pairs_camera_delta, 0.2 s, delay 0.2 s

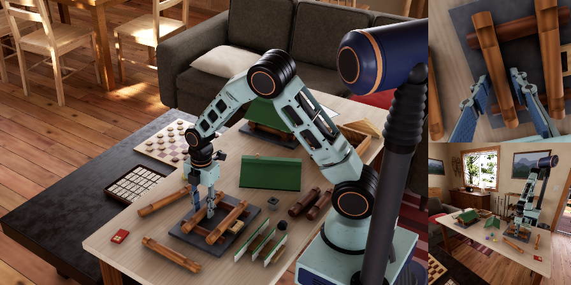R -34 209 1602, 2 83 56, 84 29 -47, 40. Base. Camera 1093, -3 -84 -55

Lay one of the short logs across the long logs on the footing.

position x=+46 y=-45 z=-20 rotation rx=+0.2 ry=+1.0 rz=+0.9 | base forward=+0 left=+0 turn_left=+0.0
